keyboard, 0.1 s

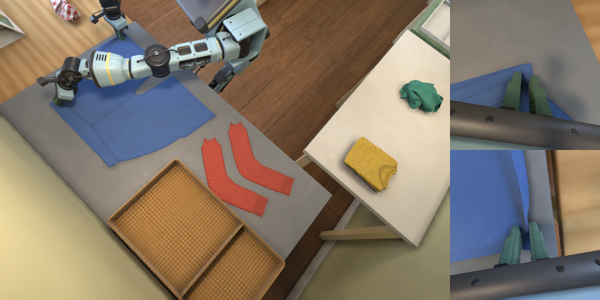R -360 1027 930, 0 100 -1, -74 1 68, 14. L -562 1023 560, -58 79 -20, -30 2 95, 14. Base. Camera 1041, 13 93 34, 99 -14 0

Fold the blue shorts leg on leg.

R> d1 s1 x4 L> s1 x4
